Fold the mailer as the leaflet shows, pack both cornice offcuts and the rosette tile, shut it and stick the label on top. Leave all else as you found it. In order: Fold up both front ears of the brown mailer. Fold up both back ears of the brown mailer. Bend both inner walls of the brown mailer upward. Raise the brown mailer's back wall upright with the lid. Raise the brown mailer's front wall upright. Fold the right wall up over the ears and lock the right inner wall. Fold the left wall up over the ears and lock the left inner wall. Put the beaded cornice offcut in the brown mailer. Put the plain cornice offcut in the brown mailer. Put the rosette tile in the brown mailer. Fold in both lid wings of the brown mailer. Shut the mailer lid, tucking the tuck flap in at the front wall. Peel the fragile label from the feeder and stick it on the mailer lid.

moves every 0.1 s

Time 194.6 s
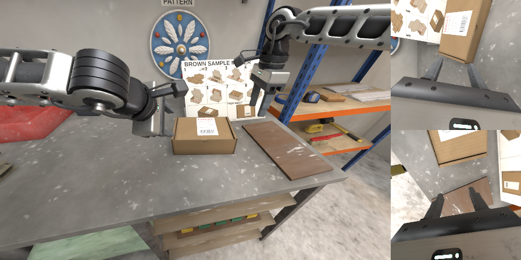C537 R549551343500600500497500600060e592502285 L481554327524574563502564423060e396510282 E500537

done
